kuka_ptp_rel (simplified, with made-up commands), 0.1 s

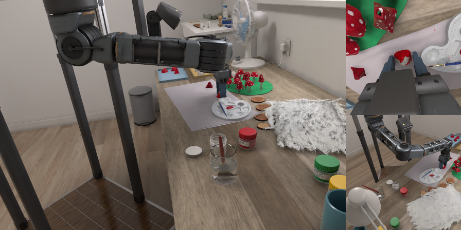R joints -30 80 -96 90 80 -84 78, 475 556 15, 0 0 -100, 70 -72 0, 50. Torso joints 227. Camera 1074 -456 469, -61 67 -42, 77 63 -11

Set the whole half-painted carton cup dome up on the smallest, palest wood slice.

PTP_REL {A1 0.00, A2 -0.07, A3 -0.01, A4 -0.03, A5 -0.01, A6 -0.01, A7 -0.03}
GRIP(46.3)
